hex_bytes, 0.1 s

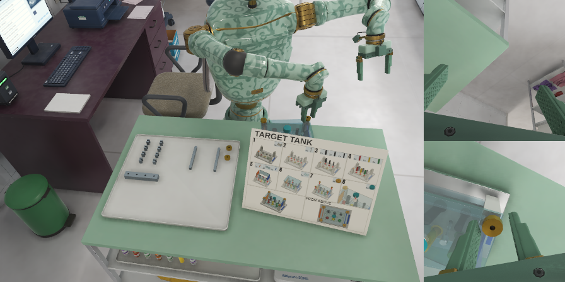R 313 940 985, 0 100 0, 88 0 47, 36. L 574 825 1088, 10 92 -37, 96 0 28, 110. Base. Camera 1056, -6 73 68, 100 8 0

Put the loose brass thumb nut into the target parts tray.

8008008008008027F9FEF800800800800800800000800800800
